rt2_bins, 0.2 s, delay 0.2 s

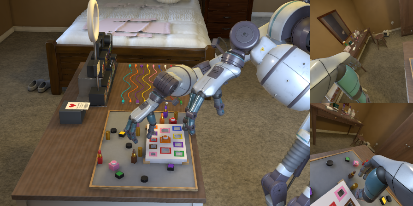R 779 -190 107, -1 -2 -100, 100 1 -1, 44, tips 21 26 153, 34 90 155, 9 90 154. L 749 257 431, 0 0 -100, -94 -34 0, 119, tips 22 14 152, 30 -130 154, 6 -130 154. Camera 1245 1068 962, -34 -82 -46, -93 38 2

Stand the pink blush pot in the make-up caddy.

0 160 139 128 128 129 154 162 128 128 128 128 128 128 128 128 128 128 128 128 128 128 128 0 128 128 128 128 128 128 128 128 128
